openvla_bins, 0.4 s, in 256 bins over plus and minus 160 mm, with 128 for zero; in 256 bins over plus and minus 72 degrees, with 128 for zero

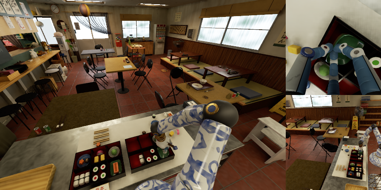R 163 371 757, 34 73 60, -89 45 -5, 0, tips 0 -9 147, 6 4 146, -5 4 146. Base. Camera 1598, 0 -84 -55

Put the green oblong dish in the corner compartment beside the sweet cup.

128 141 136 128 128 128 3 128 128 128 128 128 128 128 128 128 128 128 128
